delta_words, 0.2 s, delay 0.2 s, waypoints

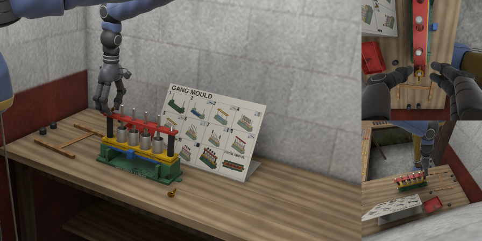R -227 640 1614, 0 100 -1, -52 -1 -85, 40, tips 0 -32 176, 15 31 178, -15 31 178. Base. Camera 860, 2 39 92, 100 -6 0

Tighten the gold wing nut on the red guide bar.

R left 15 near 35 tipnear 1 tipleft 1 open 1t500500500i500501500m500500500 B500500500
